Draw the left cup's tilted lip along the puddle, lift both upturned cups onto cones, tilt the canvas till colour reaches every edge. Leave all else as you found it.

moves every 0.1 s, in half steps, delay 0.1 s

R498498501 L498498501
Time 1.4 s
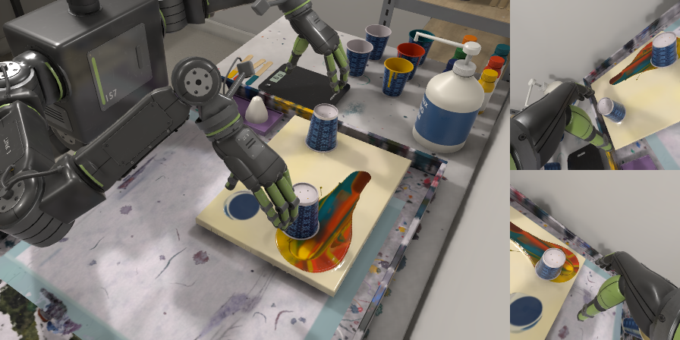C544 R504640378500600499584500446096t515488623i521606624m504606625r487607622l472604602e423627359 L533638463500600500416500554096t515512623i521394624m504394625r487393622l472396602e523618546

B499496500
B498485500
B496470500
B495457500
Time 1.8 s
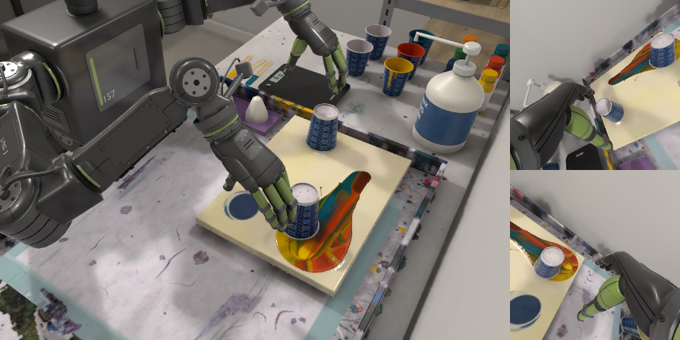C544 R502640376499600499585500447096t515488623i521606624m504606625r487607622l472604602e422627357 L532638461499600500416499554096t515512623i521394624m504394625r487393622l472396602e521618544

B494448500
B493445500
B493446501
B494451501
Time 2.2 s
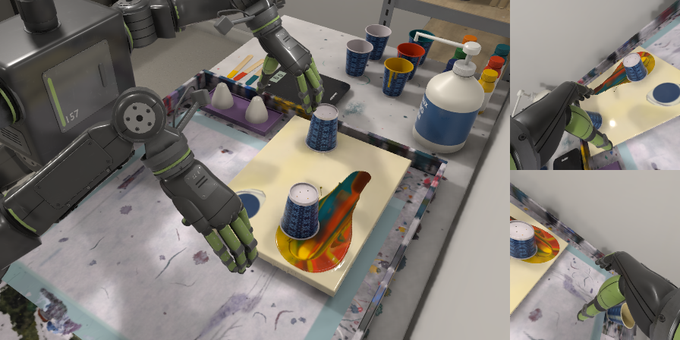C544 R486640356500600500584500446096t515488623i521606624m504606625r487607622l472604602e407627340 L515637441500600501416500554096t515512623i521394624m504394625r487393622l472396602e508618527

B495460500
B496472499
B498486500
hold
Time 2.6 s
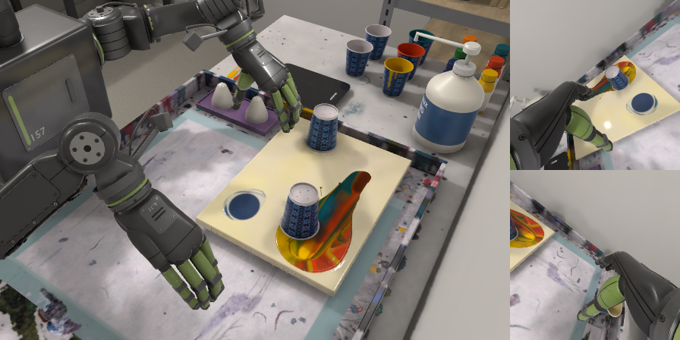C544 R476640344500600500584500446096t515488623i521606624m504606625r487607622l472604602e396627326 L505637429500600501416500554096t515512623i521394624m504394625r487393622l472396602e495618513

hold
hold
hold
hold
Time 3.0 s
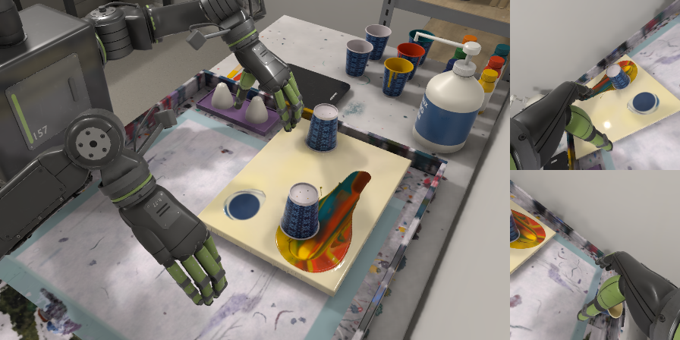C544 R477640345499600499585500447096t515488623i521606624m504606625r487607622l472604602e396627326 L506638431499600500416499554096t515512623i521394624m504394625r487393622l472396602e495618513

hold
hold
hold
L513502513500506500500t500498501i500502501m500502500r500502500l500502501
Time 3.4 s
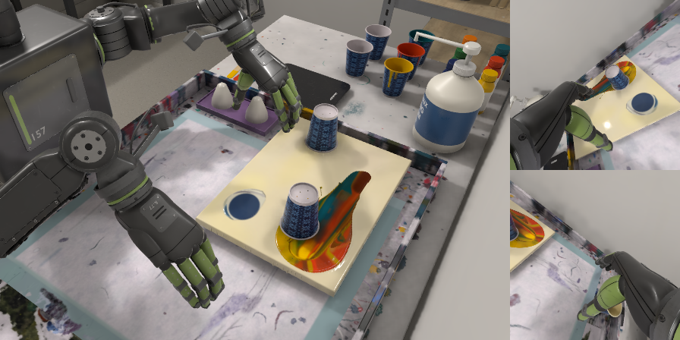C544 R476640345499600499585500447096t515488623i521606624m504606625r487607622l472604602e396627326 L506638430500600500416500554096t515512623i521394624m504394625r487393622l472396602e495618513

L531504527500514500500t500489501i500512501m500512500r500512500l500509505
L553508545500524500500r500512500l500508504
L570512557499532498500t500494500i500505500m500505500r500505500l500507503
L579516566499534498500t500499500i500499500m500501500r500503500
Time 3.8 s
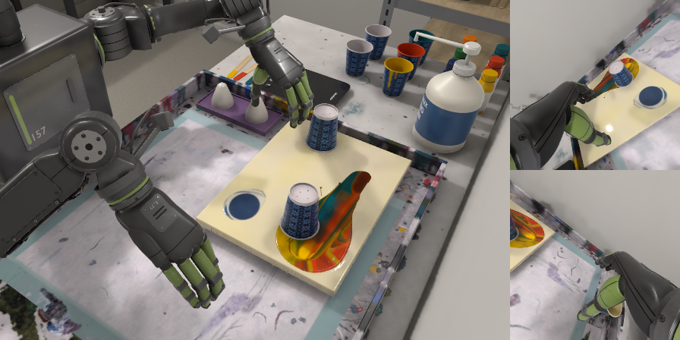C544 R476640345499600499585500447096t515488623i521606624m504606625r487607622l472604602e396627326 L515639437500600501424499565082t515502624i521406626m504404625r488404622l472404607e493621520

L580514568500536500500t500492501i500503500m500503500r500502500
L578514564500536500500t500497500i500503500m500503500
L574514560499534498500t500492501i500503501m500501500
L556510546499528498500t500502500i500499500m500501500
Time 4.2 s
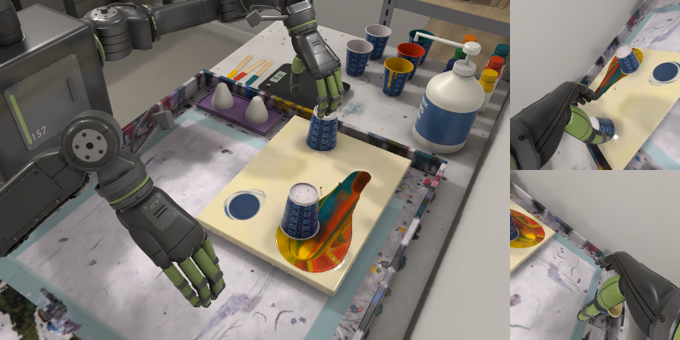C544 R477640345499600499585500447096t515488623i521606624m504606625r487607622l472604602e396627326 L533643451499600500444499583076t515497625i521407626m504406625r488406622l473409608e488626530

Re502500499 L537506531499518498500e499498503
L516500514499510498500
hold
L496498500502500499500
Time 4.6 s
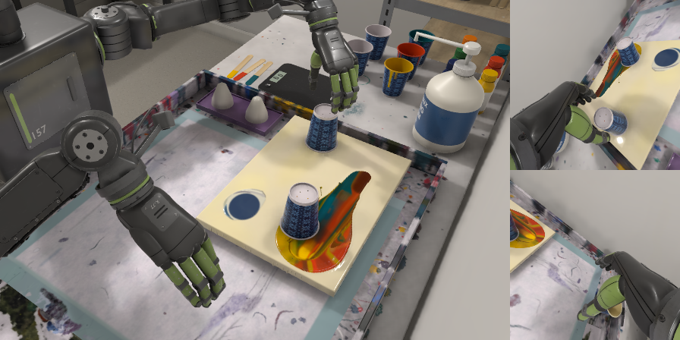C544 R477640345499600499585500447096t515488623i521606624m504606625r487607622l472604602e396627326 L540645457500600499454501589077t515499625i521406626m504407625r488406622l473409608e487626532

hold
L497500499
L500514500
L500532500
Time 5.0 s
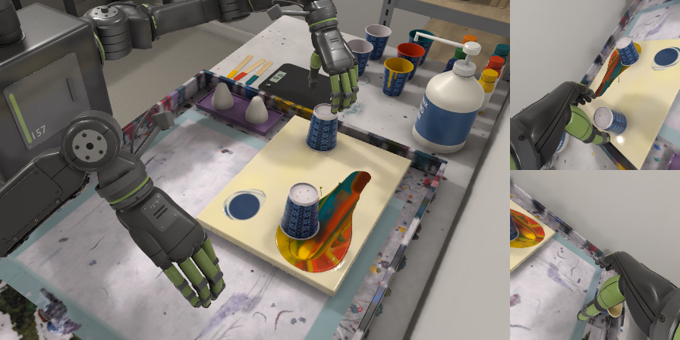C544 R477640345499600499585500447096t515488623i521606624m504606625r487607622l472604602e396627326 L540645457500600500454500589077t515499625i521406626m504407625r488406622l473409608e487626532

L500544500
L500550500t500497500i500504500m500505500r500505500l500502501
L500544500
L497532499i500504500m500505500r500505500l500501500
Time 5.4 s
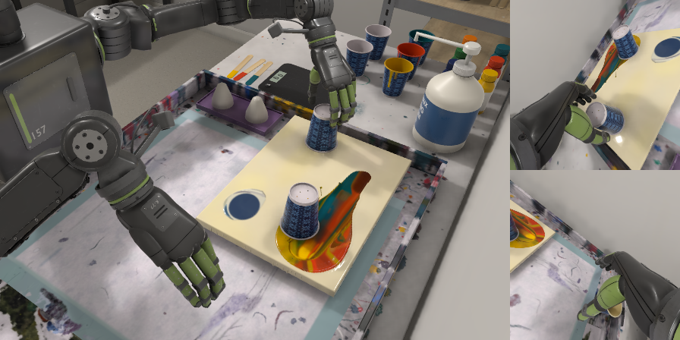C544 R477640345499600499585500447096t515488623i521606624m504606625r487607622l472604602e396627326 L541656458500600500454500589074t515498625i521408626m504409625r488408622l473410609e486629534

L497516499t500498500i500503500
Lt500498500
Lt500500499i500499500
L497496499t500497500i500502500m500502500r500506500l499502499
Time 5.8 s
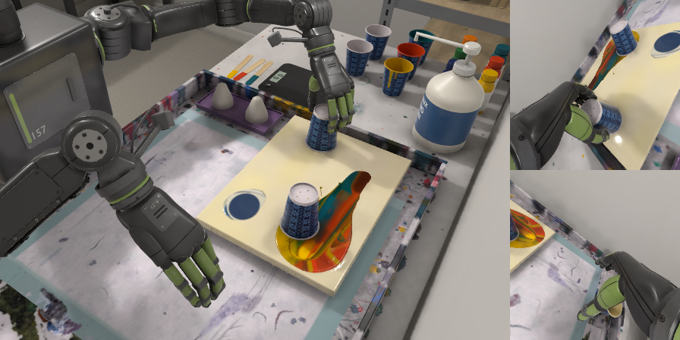C544 R477640345499600499585500447096t515488623i521606624m504606625r487607622l472604602e396627326 L541659458500600500454500589068t515495625i521412626m504413625r488412622l473414610e485630534

Li500504500m500505500r500505500l499500499
Lt500495500m500505500r500505500l499501499
Li500504500m500505500r500505500l500503500
Lt500496500i500505500m500505500r500505500l500505500
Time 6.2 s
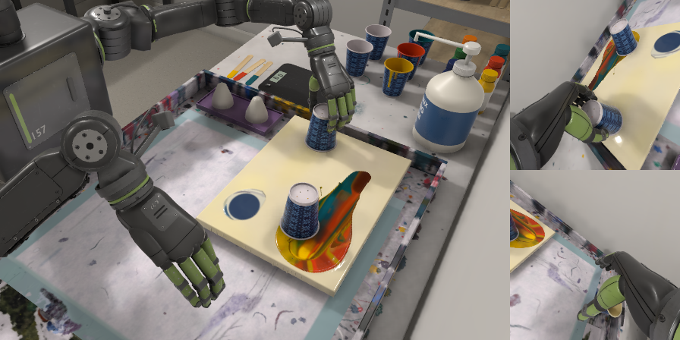C544 R477640345499600499585500447096t515488623i521606624m504606625r487607622l472604602e396627326 L541659458500600500454500589061t515492625i521415626m504417625r488417622l472415609e485630534

Lt500496500m500505500r500505500l500505500
Lt500496500i500505500m500505500r500505500l500504500
Lt500501500i500505500m500500499r500505500l500505500
Li500505500m500499500r500505500l500505500
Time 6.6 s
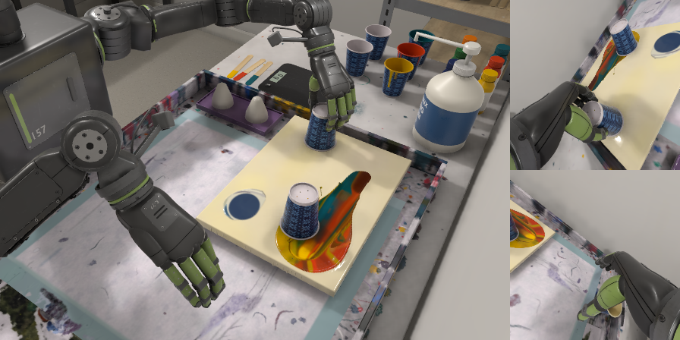C544 R477640345499600499585500447096t515488623i521606624m504606625r487607622l472604602e396627326 L541659458500600500454500589054t516490625i521421626m504421626r488423622l473421609e485630534

Li500505500r500505500l500504500
Lt500495500i500501500m500502500r500501500l500501500
Lt500489499i500502499m500503499
Lt500488499m500503499
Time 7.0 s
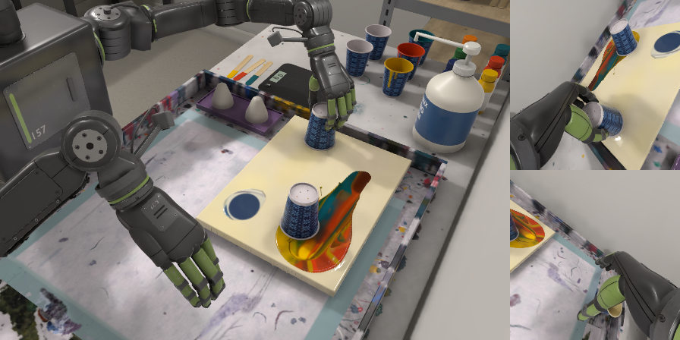C544 R477640345499600499585500447096t515488623i521606624m504606625r487607622l472604602e396627326 L541659458500600500454500589054t515491625i521423626m504421625r488428622l473425609e485630534

Li500505499m500504499r500501500l500501500
Li500506500
Li500507500m500505500
Ll500501500
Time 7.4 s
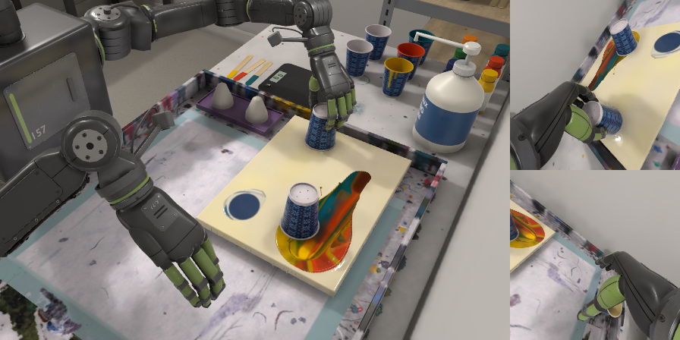C544 R477640345499600499585500447096t515488623i521606624m504606625r487607622l472604602e396627326 L541659457500600500454500589050t515488624i521423625m504421625r488428622l472426609e485630534

hold
hold
L496496500
hold
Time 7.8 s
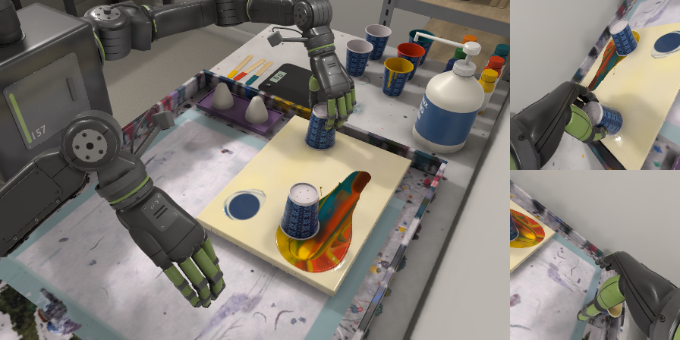C544 R477640345499600499585500447096t515488623i521606624m504606625r487607622l472604602e396627326 L541659457500600500454500589049t515487624i521424626m504423625r488428622l472426609e485630534

hold
L497496499
Lt501490499i500506499m500505499r500502500l500502500
hold
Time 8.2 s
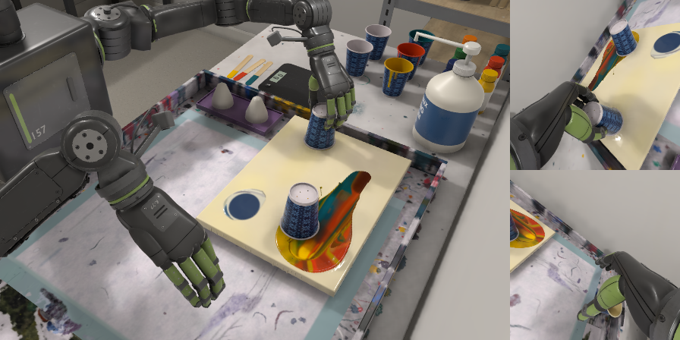C544 R477640345499600499585500447096t515488623i521606624m504606625r487607622l472604602e396627326 L540659458500600500454500589048t515487624i521425626m504423625r488428622l472426609e485630535

L499496494504500498500
L503494483508500494500
L508494471515500490500
L512494461522500487500
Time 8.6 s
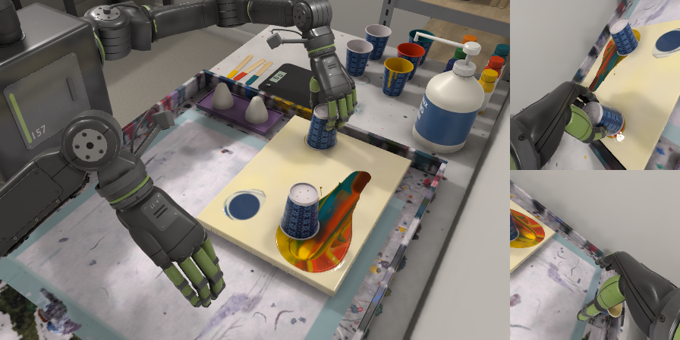C544 R477640345499600499585500447096t515488623i521606624m504606625r487607622l472604602e396627326 L542658454504600506454496589046t516486624i521426625m504424625r488430622l472428609e487630530

L515492453525500483500
L515492448525498483500
L514494451525498483500
L515496453525500483500
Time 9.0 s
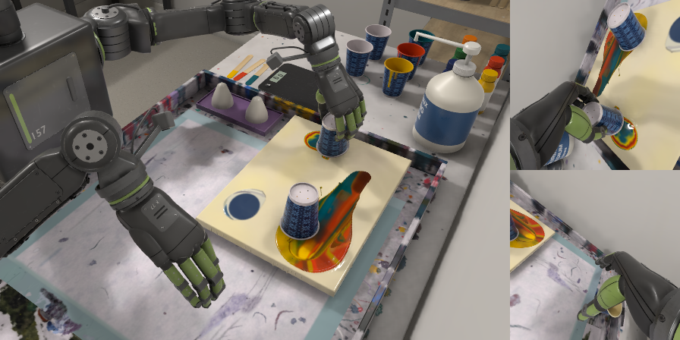C544 R477640345499600499585500447096t515488623i521606624m504606625r487607622l472604602e396627326 L546657446514596523453486587046t516486624i521426625m504424625r488430622l472428609e493629520

Re502500499 L518496455522500487500e521482434
L525498456519500488500
L531498458513500491500
L532500457510502493500
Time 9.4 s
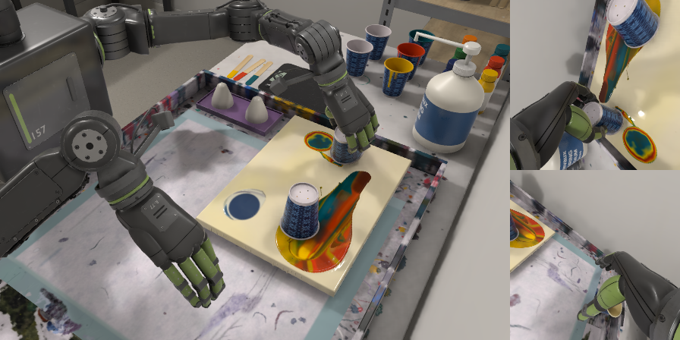C544 R476640345499600499585500447096t515488623i521606624m504606625r487607622l472604602e396627326 L552657436523590538451477584045t516485624i521426625m504424625r488430622l472428609e497625505

L526500454506502495500
L508500449505500496500
L490498447
L474496448501500497500
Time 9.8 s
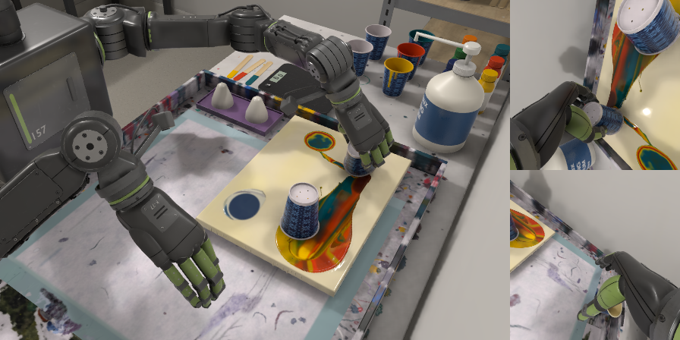C544 R477640345499600499585500447096t515488623i521606624m504606625r487607622l472604602e396627326 L556658426526587542450475583045t516485624i521426625m504424625r488430622l472428609e499624492

L469496451
L466498450
L470498448
L475498445e493490454
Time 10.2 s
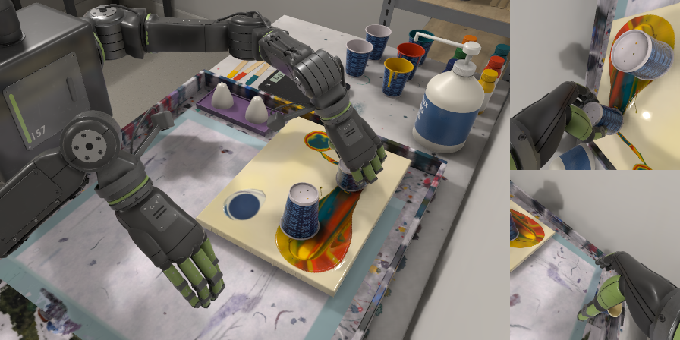C544 R476640345499600499585500447096t515488623i521606624m504606625r487607622l472604602e396627326 L550657414527587542450475583045t516485624i521426625m504424625r488430622l472428609e499624483

L480498445
L483498444
L486498444
L488498444
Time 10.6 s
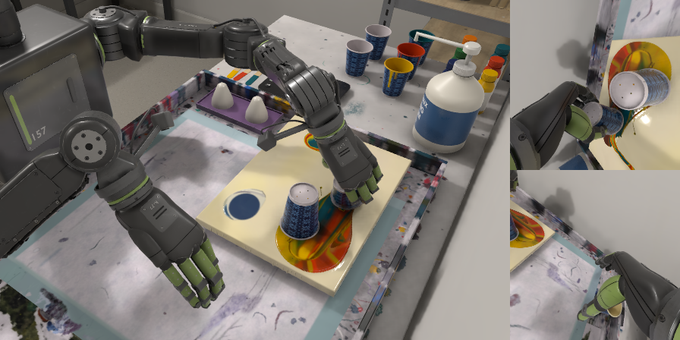C544 R476640345499600499585500447096t515488623i521606624m504606625r487607622l472604602e396627326 L546657402527587542450475583045t516485624i521426625m504424625r488430622l472428609e497622472

L485498443
L483498444
L480498445500500500500
L476498447
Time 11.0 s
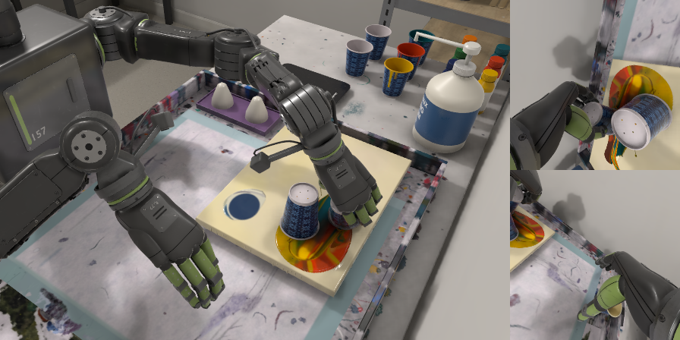C544 R476640344499600499585500447096t515488623i521606624m504606625r487607622l472604602e396627326 L544657389527587542450475583045t516485624i521426625m504424625r488430622l472428609e493621459

L473498449
L470498452
L477486467493500504500
L491462491483500511500
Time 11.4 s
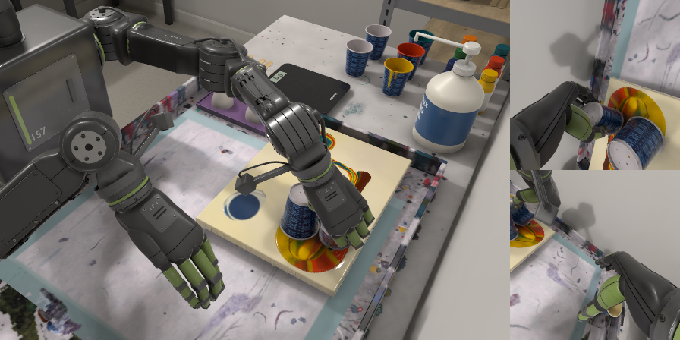C544 R476640344499600499585500447096t515488623i521606624m504606625r487607622l472604602e396627326 L538657377526587542450475583045t516485624i521426625m504424625r488430622l472428609e486620447

L506440513474500515500
L511430523471500519500
L512430525469502519500e519476538
L511434522469500519500e515478535
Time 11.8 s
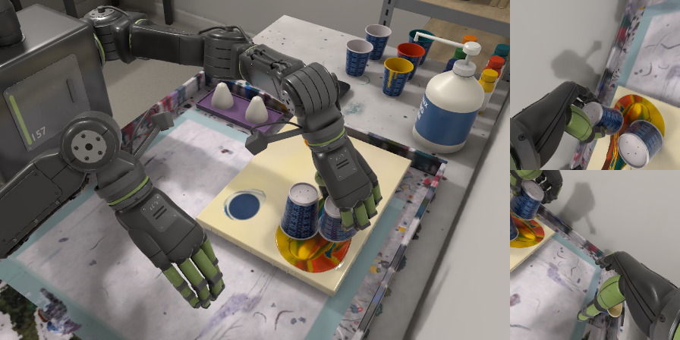C544 R476640345499600499585500447096t515488623i521606624m504606625r487607622l472604602e396627326 L539645378515596525453485587045t516485624i521426625m504424625r488430622l472428609e488616451

L509444518474500515500
L507460514481500512500
L503476510488500508500
L500488504t499492500i499505499m501504499r500501500
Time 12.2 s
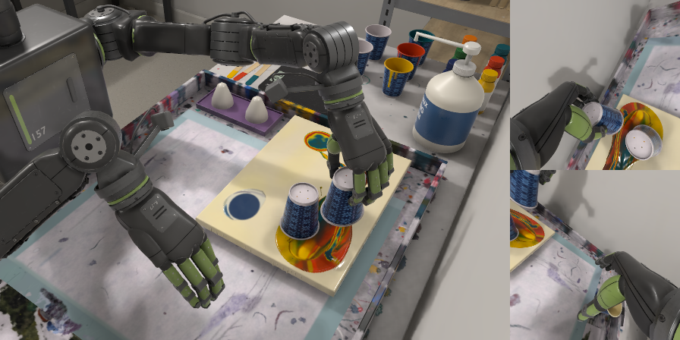C544 R476640345499600499585500447096t515488623i521606624m504606625r487607622l472604602e396627326 L541634381505600507454496589045t516485624i521426625m504424625r488430622l472428609e491613458

hold
hold
hold
hold
